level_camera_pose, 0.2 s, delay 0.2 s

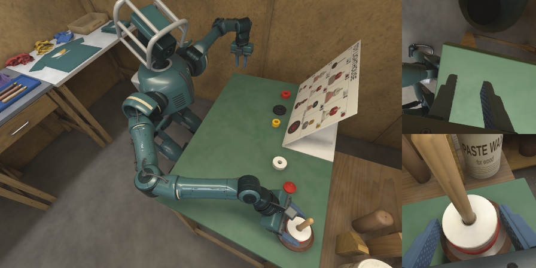R 208 648 112, 68 64 -36, -46 0 -89, 76. L 146 625 940, 0 100 1, 89 1 -46, 32. Base. Camera 1506, -10 79 60, 99 13 0
R552662278568564464454500411076 L537656485500600501589501454032 B500500500

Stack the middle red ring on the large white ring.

R541658285568564464454500411076 L536656485
